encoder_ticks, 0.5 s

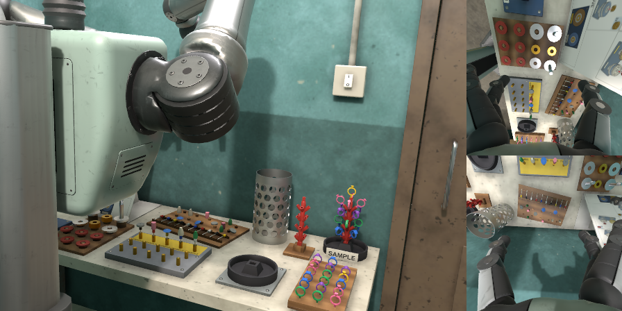R joints 133 -4 -122 75 -70 50 67, 556 21 328, 0 -3 -100, -12 99 -3, 117, tips 0 -69 145, 23 103 129, 0 66 147, -23 103 129. L joints 127 44 -123 126 -70 17 -10, 434 215 191, -1 0 -100, 100 2 -1, 117, tips 0 68 145, 23 -102 129, 0 -66 147, -23 -102 129. Torso joints 719. Base. Camera -531 -540 500, 91 36 -22, 38 -92 5
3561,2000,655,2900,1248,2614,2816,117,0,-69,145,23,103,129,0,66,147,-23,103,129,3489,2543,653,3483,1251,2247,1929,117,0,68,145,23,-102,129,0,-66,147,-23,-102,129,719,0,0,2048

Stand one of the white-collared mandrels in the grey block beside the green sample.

3598,2026,630,3035,1310,2549,2607,85,0,-55,145,23,103,129,0,46,146,-23,103,129,3465,2558,640,3456,1248,2226,1986,85,0,55,145,23,-103,129,0,-46,147,-23,-103,129,719,0,0,2048
